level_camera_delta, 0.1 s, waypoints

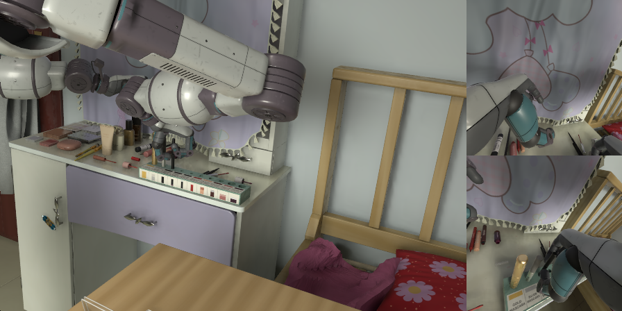R -138 487 1328, -1 98 19, 92 -6 38, 7, tips 24 38 133, 26 78 135, 9 54 92. L -217 368 1481, 77 60 -23, -45 25 -85, 44, tips 21 -14 150, 22 -102 151, 9 -55 93. Base. Camera 551, 3 33 94, 100 -8 0

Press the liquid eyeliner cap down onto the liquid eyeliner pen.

R500474500488500494501t500500500i500500500m500500499 L499500500501500500501t500500499i500500500m500500499 B500500500
